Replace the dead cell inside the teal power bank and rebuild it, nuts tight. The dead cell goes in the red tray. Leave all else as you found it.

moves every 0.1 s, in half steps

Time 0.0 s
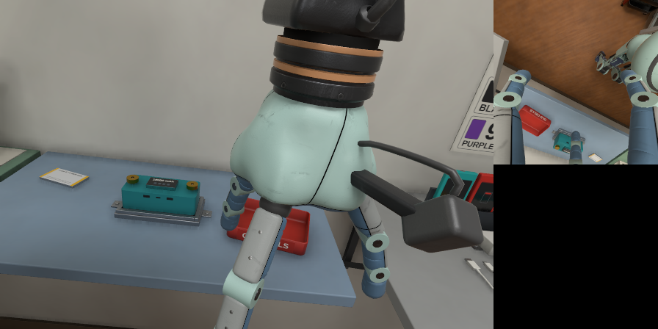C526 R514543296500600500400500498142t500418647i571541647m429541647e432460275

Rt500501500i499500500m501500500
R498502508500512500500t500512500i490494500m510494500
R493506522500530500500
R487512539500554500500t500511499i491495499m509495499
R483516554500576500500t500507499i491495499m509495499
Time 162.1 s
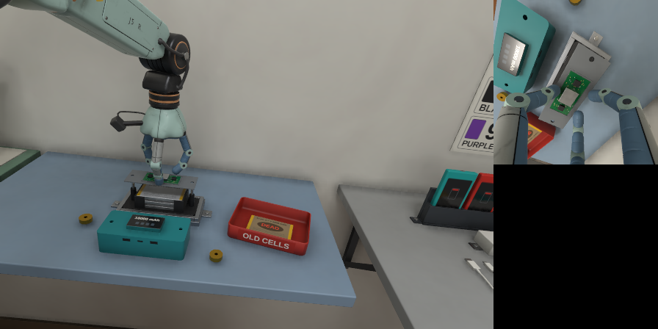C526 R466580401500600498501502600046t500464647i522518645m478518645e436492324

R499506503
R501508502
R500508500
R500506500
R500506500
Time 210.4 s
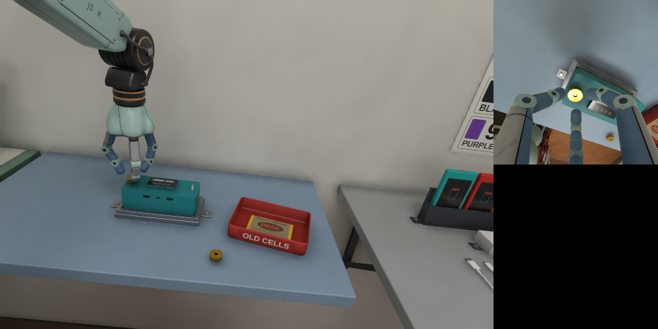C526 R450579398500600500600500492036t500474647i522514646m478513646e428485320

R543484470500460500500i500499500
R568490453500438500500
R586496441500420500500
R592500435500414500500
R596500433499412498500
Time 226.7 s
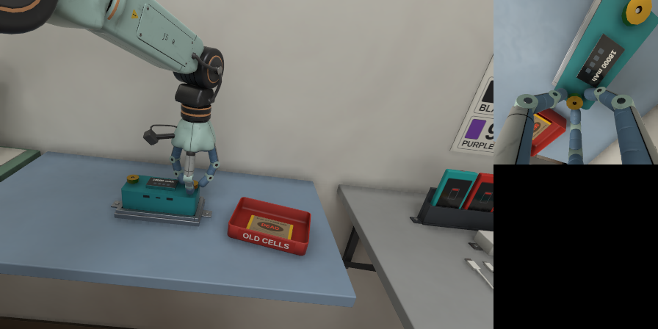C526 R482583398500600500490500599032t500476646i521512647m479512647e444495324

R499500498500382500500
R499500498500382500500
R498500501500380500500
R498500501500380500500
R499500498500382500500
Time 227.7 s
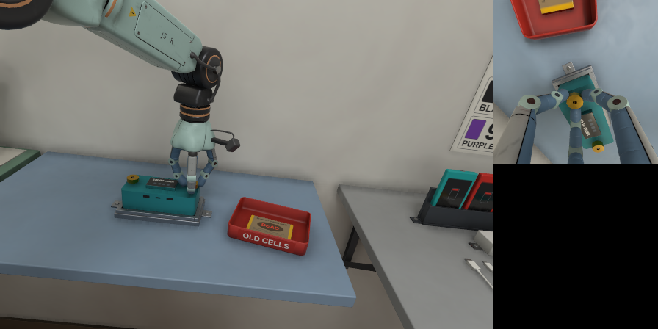C526 R482583397500600500426500432023t500479647i516509647m483509647e443494324

R499500498500476500500t500505497i494496496m507497496
Rt500509496i489493494m511494494
Rt500511495i489493494m511493494
R498498501500508500500t500507497i494495497m506496497
R499498503500550500500
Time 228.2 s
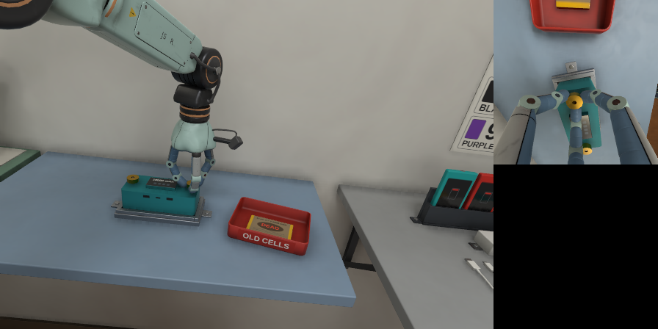C526 R482583397500600500434500425019t500480646i514509646m486509645e443494323

R499498503500596500500
R499498503500616500500t500507497i492495496m506494497
R499498503500620500500t500508496i491495495m507493496
R501498502500620500500t500510496i490494494m508492495
R501498502500618500500i489494494
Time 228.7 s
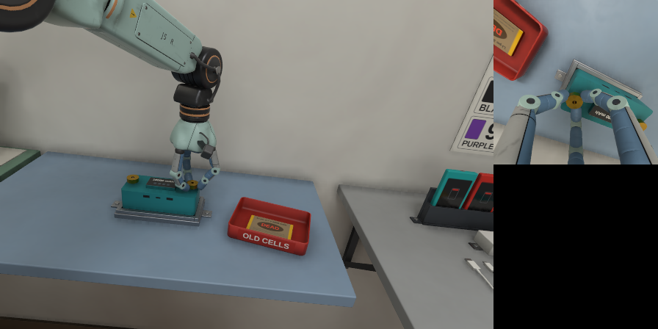C526 R482583398500600500402500519020t500480646i514508646m486509646e443495324

R501498502500618500500
R500498500500620500500
R500498500500620500500t500510495
R502498499500618500500
R502498499501620502500i491493495
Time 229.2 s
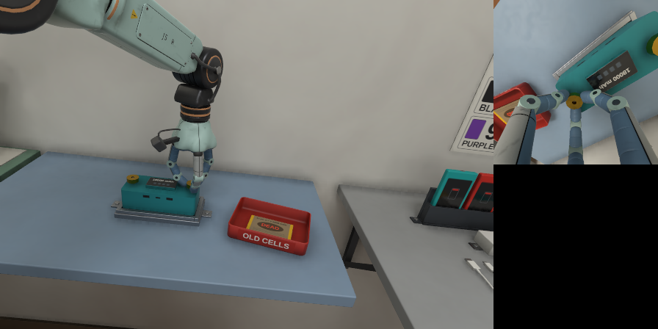C526 R482583398500600500474500597019t500480646i514509645m485508646e444495324

R502498499500618500500
R500498500500618500500
R500498500500620500500
R501498497500618500500
R501498497500618500500i491492495m509491495
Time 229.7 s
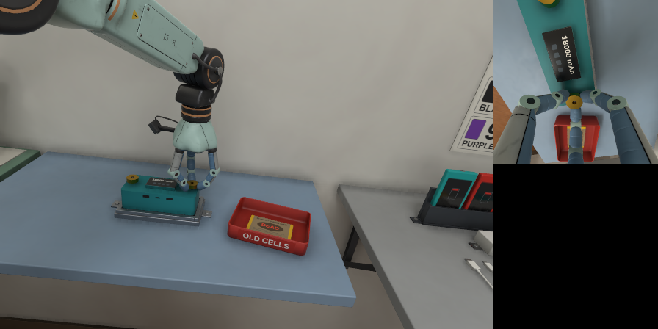C526 R482583398500600500567500574019t500480646i514508646m485509646e444495324

R499498498500620500500
R499498498500620500500
R499498498500618500500
R497498499500618500500
R497498499500620500500
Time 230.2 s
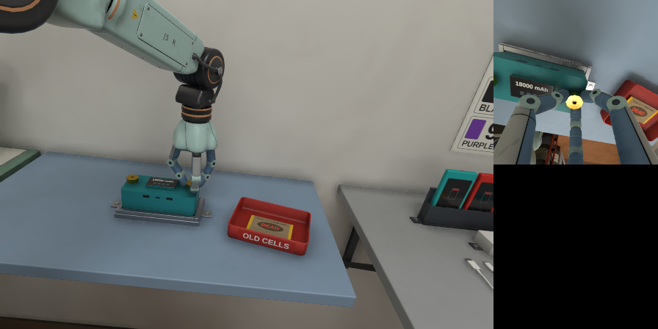C526 R483583397500600500593500462019t500480646i514508646m486508646e444495324

R497498499500620500500
R497498499500618500500
R498498501500620500500t500508497i493494496m506493496
R498498501500622500500t500503499i498498499m502498499
R498498501500604500500t500499500i501501500m499500500
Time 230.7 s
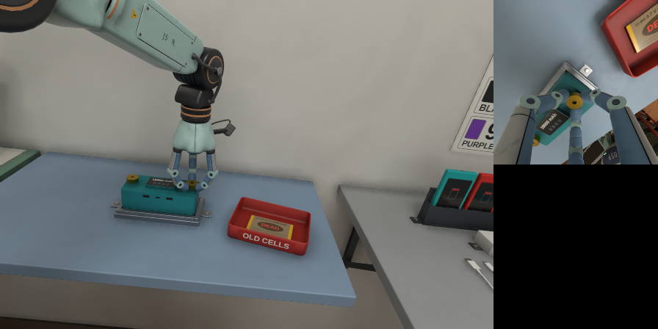C526 R482583397500600500505500400020t500480646i515508646m485509646e444495324

R500498500500520500500t500497500i503502500m497501500
R500498500502432499500t500497500m497501500
R503500501502388499500
R502502499500382500500t500501500
R500502500500382500500t500501500i502501500m498501500
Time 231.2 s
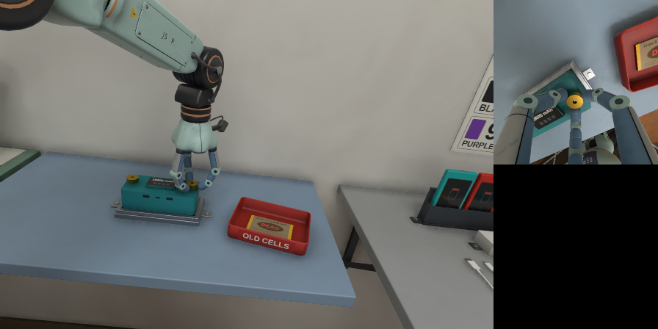C526 R482583397500600500552500415027t500477646i517510646m482510646e444494324

R501500502500380500500t500501500i503501500m498501500
R501500502500382500500t500499500m498501500
R501500502500382500500
R501500502500380500500m499501500
R500500500500380500500t500499500
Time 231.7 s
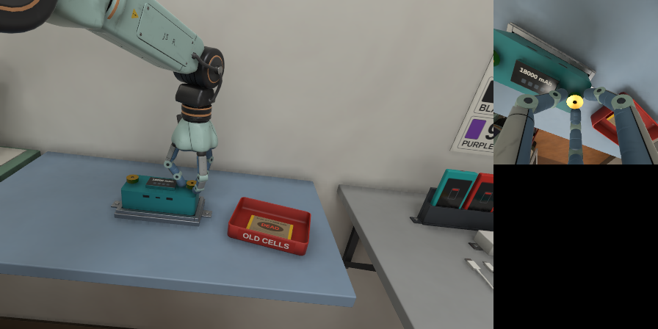C526 R482583398500600500600500509030t500477646i520511646m480511646e444495324

R498500501500380500500
R499500503500382500500
R499500503500382500500
R498500501500382500500
R497500499500380500500
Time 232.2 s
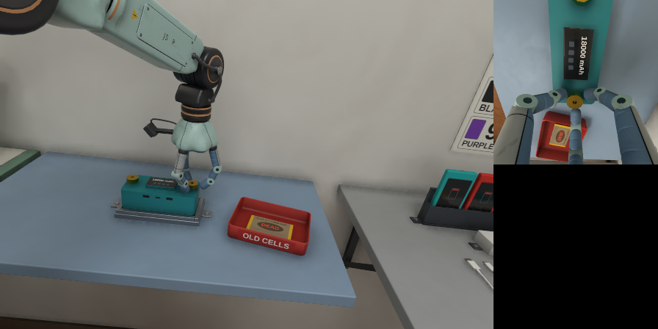C526 R482583398500600500535500594031t500476646i520511646m480512646e444495324

R499500498500380500500
R500500500500382500500
R500500500500380500500
R497500499500382500500
R497500499500380500500
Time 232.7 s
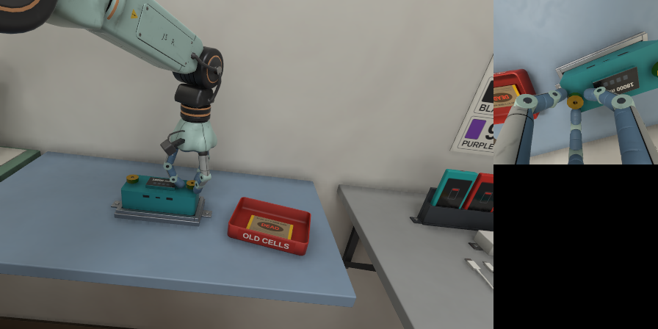C526 R482583398500600500431500573031t500476646i520511646m480512646e444495324

R499500498500380500500
R501500497500382500500
R502500499500380500500
R500500500500380500500t500504500i497499500m504498500
R499500498500382500500
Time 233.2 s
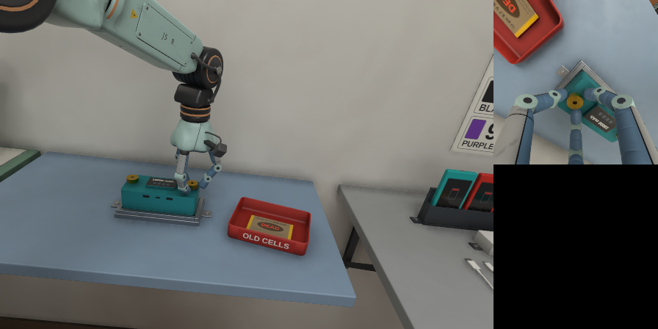C526 R482583397500600500405500469030t500477646i520511646m480512646e444495324

R499500498502390499500t500504500
R502500499502430499500t500499500i497498500m504498500
R500500500500474500500i497498500m503498500
R500500500
Rt500503499m502498498
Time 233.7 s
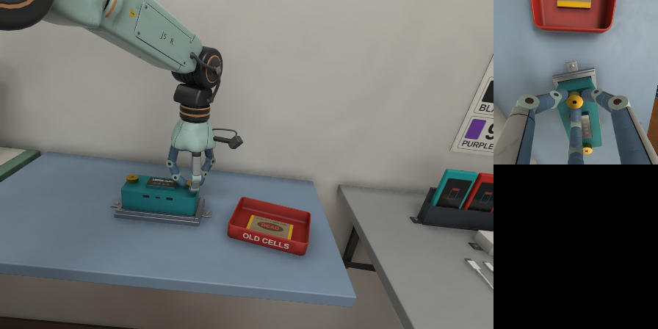C526 R482583397500600500434500425022t500479646i516509646m485509646e443494324

Rt500507498i494496497m507496496
Rt500511496i489494494m512493493
R500500500500508500500m511494494
R500500500500550500500t500508497
R500498500500594500500t500506497i493496496m508494496
R500498500500614500500
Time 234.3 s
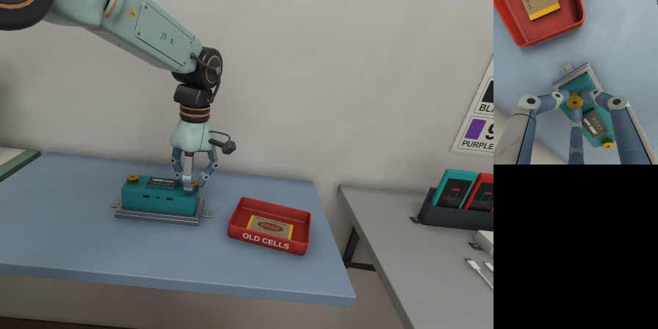C526 R482583397500600500407500464020t500481646i515509645m486509646e443494324

R500500500500620500500t500507497i491495495m509492495
R501500502500618500500t500508496i489494494m511492494
R501498502501620502500t500509496
R501498502501620502500m511491494
R501498502498618501500
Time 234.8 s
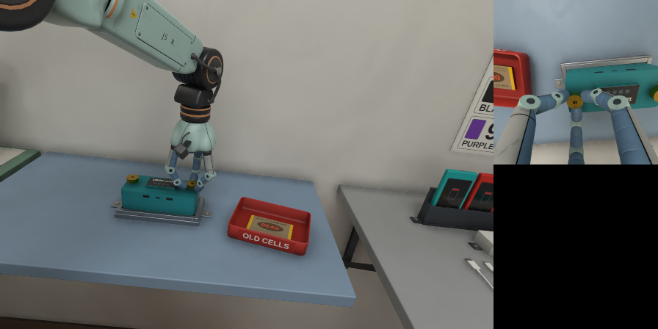C526 R482583398500600500426500568019t500481645i515508645m487509646e444494324

R501498502498620501500i488495494m510491494
R502498499500620500500
R502498499500620500500
R502498499500620500500
R500498500500620500500
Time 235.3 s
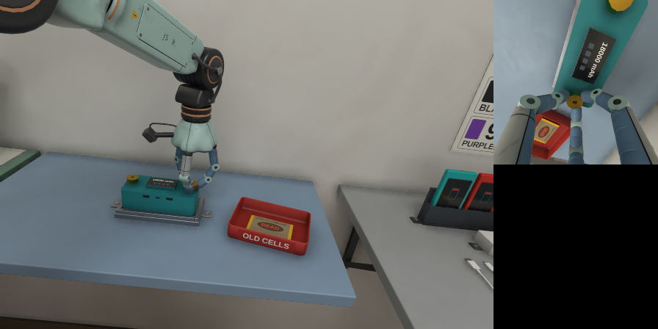C526 R482583398500600500529500596019t500481646i515509645m486509646e444495324

R500498500500618500500
R500498500500620500500
R501498497500618500500
R501498497500620500500
R499498498500618500500
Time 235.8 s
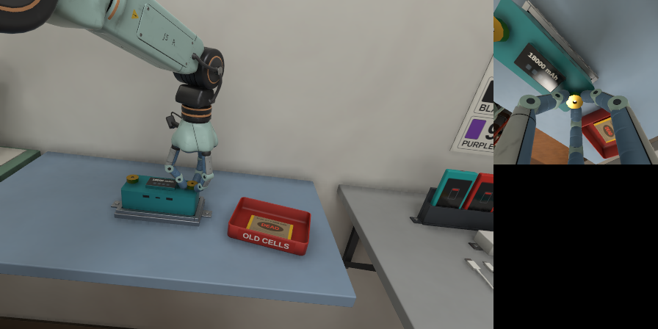C526 R483583397500600500599500516019t500481646i515509645m486509646e444495324

R499498498500620500500
R499498498500618500500
R499498498500618500500
R499498498500620500500
R499498498500620500500
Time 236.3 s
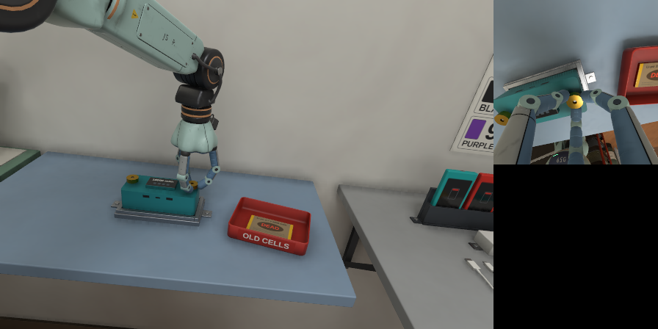C526 R482583397500600500558500419019t500481646i515509645m486509646e444495324

R498498501500620500500t500507497i492496496m508493495
R498498501500620500500t500502499i497499499m503498499
R500498500500602500500t500499500i501501500m499501500
R500498500500522500500t500497500i503502500m497501500
R500498500500430500500
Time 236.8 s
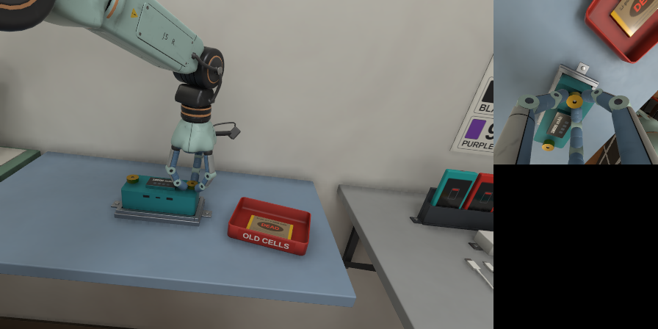C526 R482583397500600500500500400024t500478646i517510645m484510646e444494324

R500500500500390500500
R502502499500382500500t500501500
R502502499500382500500t500501500m499501500
R501500502500380500500t500500501i502501500m497502500
R501500502502382499500i502501501
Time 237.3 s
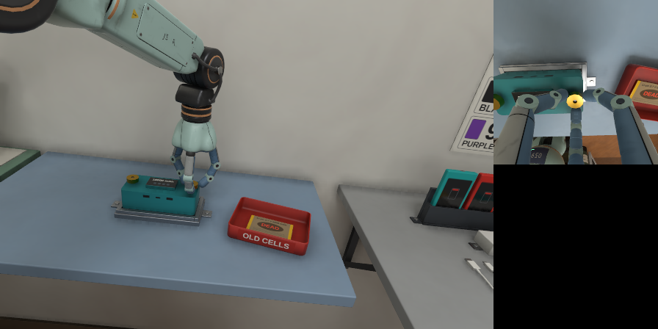C526 R482583397500600500590500455028t500478646i519511645m482511646e444495324

R501500502502380499500t500499500
R500498500500380500500t500499500
R499500503500380500500i501500500m499500501
R499500503500380500500
R500500500500382500500t500499500
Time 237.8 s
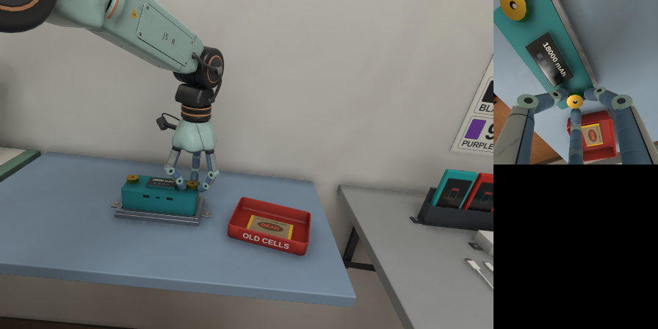C526 R482583398500600500585500552031t500477646i520512646m480512647e444495324

R500500500500382500500
R498500501500382500500
R498500501500380500500
R498500501500380500500
R498500501500382500500
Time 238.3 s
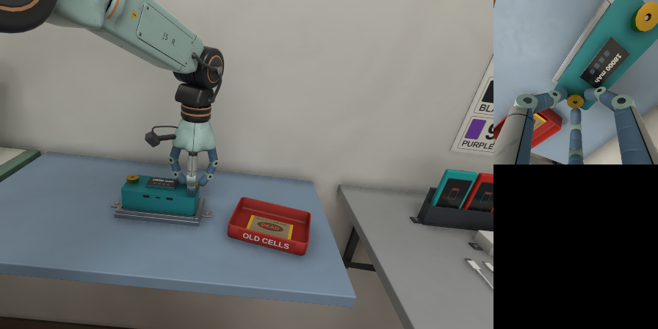C526 R482583398500600500479500598031t500476646i520512646m480512647e444495324

R497500499500380500500
R499500498500380500500
R499500498500382500500
R499500498500380500500
R499500498502382499500
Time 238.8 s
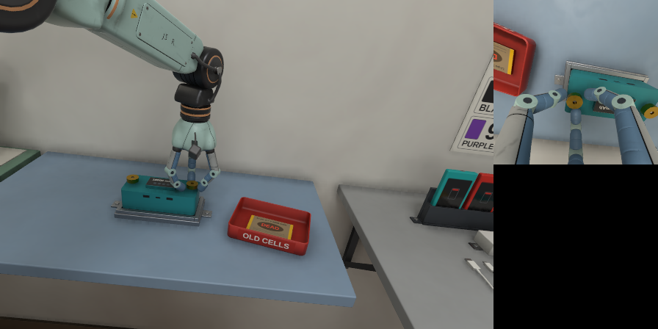C526 R482583397500600500406500535031t500476646i520512646m480512647e444495324

R500500500502382499500
R502500499500382500500t500504501i497498501m505497500
R501500497500380500500
R501500497500390500500t500505500i496498500m505497500
R500500500500432500500t500506500i495497500m504498500
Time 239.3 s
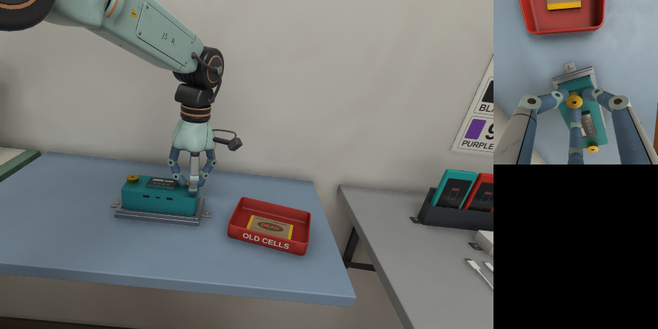C526 R482583397500600500430500429024t500479647i517510647m484510647e444494324

R500500500500476500500t500505497i495497497m505497497
Rt500509496i491495495m510494494
Rt500511494i488493493m514492492
R498500501500508500500t500508496i493496496m509495495
R498500501500550500500
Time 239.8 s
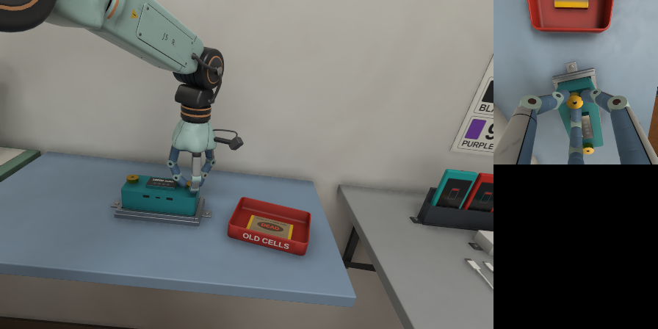C526 R482583397500600500428500430020t500481646i515508646m486509646e444495324

R498498501500594500500t500507497
R498498501500614500500t500508497m508493496
R498498501500618500500t500509496i490496495m508492495
R498498501500618500500t500510496i489495495m510491494
R500498500500618500500t500511495i488495494
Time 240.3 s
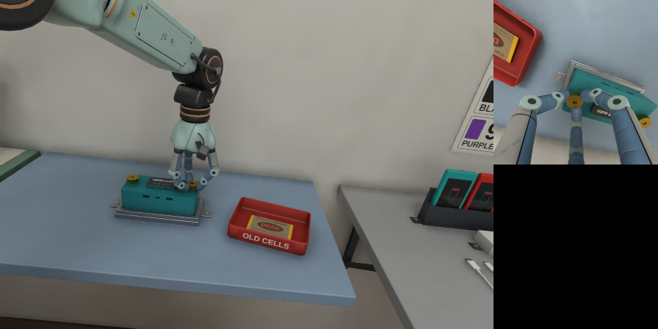C526 R482583398500600500404500529019t500481646i515508645m486510646e444494324

R501498502500620500500
R501498502498620501500m510490493
R501498502498620501500
R503498501500620500500
R502498499500620500500
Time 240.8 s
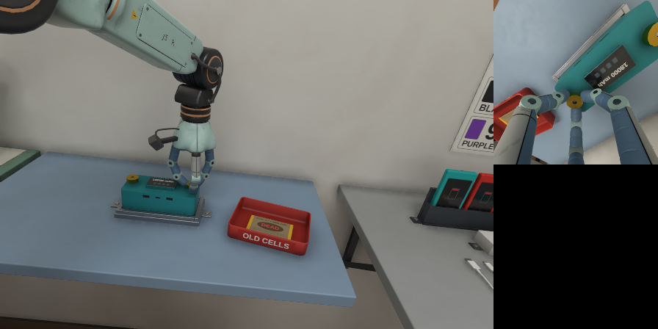C526 R482583398500600500484500599019t500481646i515508645m486509646e444495324

R502498499500620500500
R502498499500620500500
R502498499500620500500
R502498499500620500500
R502498499500620500500
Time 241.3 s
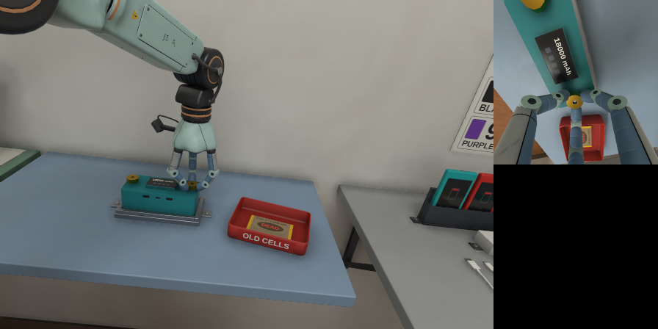C526 R482583398500600500575500566019t500481646i515508645m486509646e444495324

R499498498500618500500
R499498498500618500500
R499498498500618500500i489495495m509489494
R499498498500620500500
R499498498500620500500
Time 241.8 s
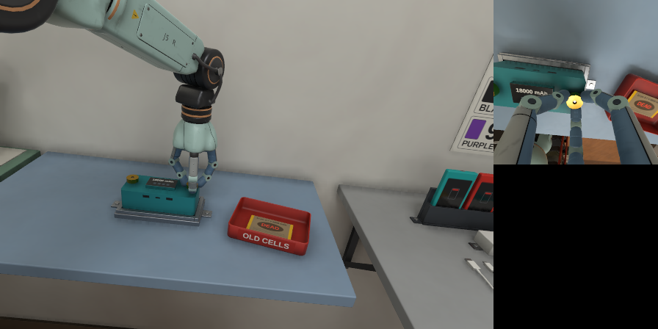C526 R482583397500600500587500451019t500481646i515509645m485509646e444495324

R499498498500618500500
R497498499500618500500
R497498499500618500500t500508496i492496496m508492495
R497498499500620500500t500503499i497498499m503497499
R497498499500604500500t500499500i501501500m499501500
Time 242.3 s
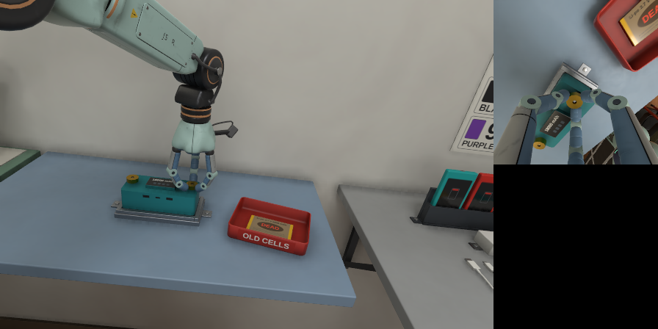C526 R482583397500600500496500400021t500480647i515509646m485509646e444494323

R498498501500520500500t500497500i503502500m497502500
R500498500500430500500t500497500m496501500
R502500499500390500500
R502500499500382500500i501500500
R501502502500380500500i502501500m498501500
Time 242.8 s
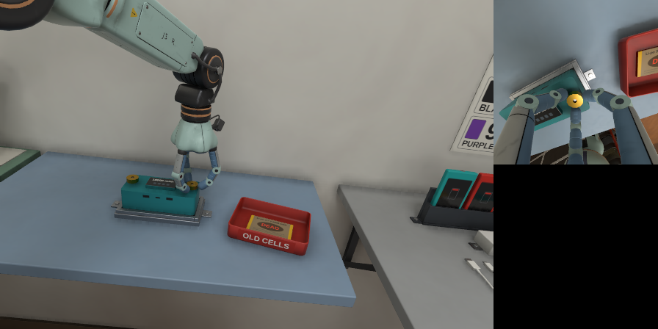C526 R482583397500600500562500421027t500477647i518511646m481511646e444494323

R501500502500382500500i502501501
R501500502500380500500t500499500i502501501
R501500502500380500500m499501500
R501500502500380500500
R500500500500380500500i501500500
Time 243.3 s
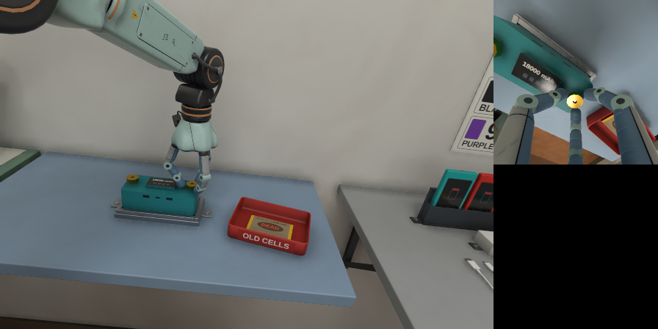C526 R482583398500600500598500521031t500476647i520512647m480512646e444495324

R500500500500380500500
R498500501500380500500
R499500503500380500500
R498500501500382500500
R498500501500382500500
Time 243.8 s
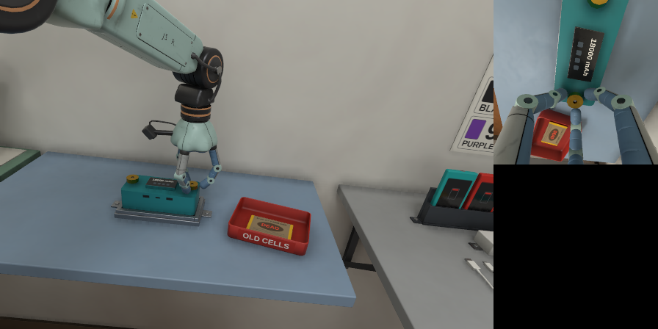C526 R482583398500600500524500597031t500476647i521512647m480512646e444495324

R498500501500382500500
R500500500500382500500
R499500498500382500500
R499500498500380500500
R497500499500380500500
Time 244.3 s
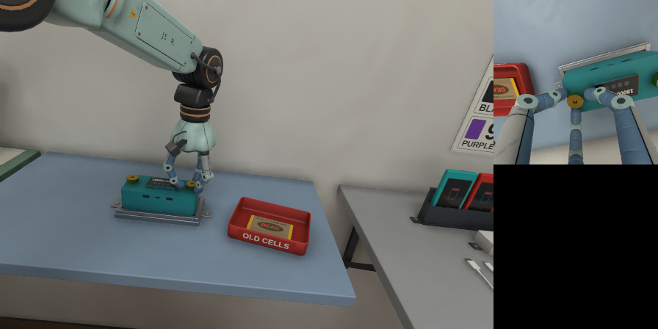C526 R482583398500600500423500564031t500476647i521512647m480512646e444495324

R499500498500382500500
R499500498500382500500
R499500498500380500500
R500500500500380500500t500505500i496498500m504498500
R502500499500380500500
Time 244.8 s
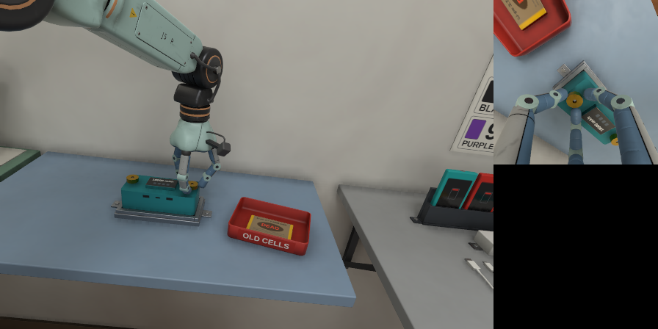C526 R482583397500600500409500459028t500478647i519511647m481511646e444494324

R502500499500390500500t500505500i496498500m504498500
R499500498502430499500t500501500i496498500m504497500
Rt500503499i498499499m502499499
R500500500500496500500t500507497i493496497m506496497
Rt500512495i489493494m510494494
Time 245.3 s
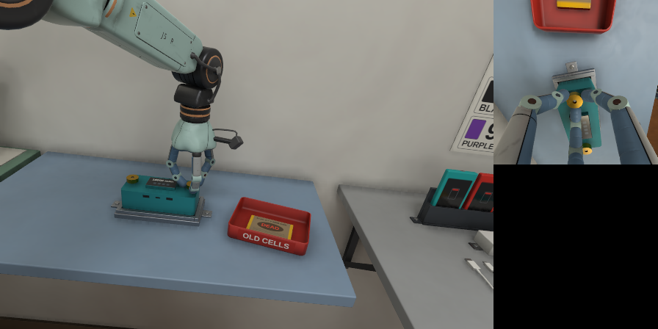C526 R482583397500600500434500425021t500481647i515509646m484509646e444494323

Rt500512494i488493493m512493493
R497500499500508500500t500513494i486491492m514492492
R497498499500544500500t500519490i479487486m521488486
R498498501500580500500t500520490i479487486m521487486
R498498501500598500500t500517491i481489488m517488489
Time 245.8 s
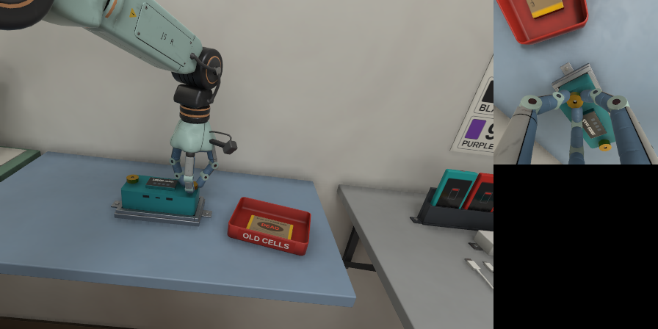C526 R482583397500600500414500449018t500482646i515508646m487510645e443494324

R498498501500600500500t500519490i479488486m517486488
R498498501500602500500t500520489i477488485m518485487
R500498500500604500500
R501498502501602502500
R501498502501602502500
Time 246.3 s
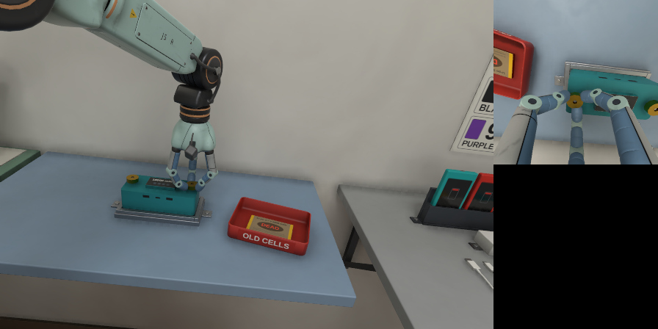C526 R482583398500600500409500541018t500482646i515508645m487510645e443494324

R500498500500602500500
R500498500498604501500m518484487
R500498500500602500500
R501500502500602500500
R500498500500594500500
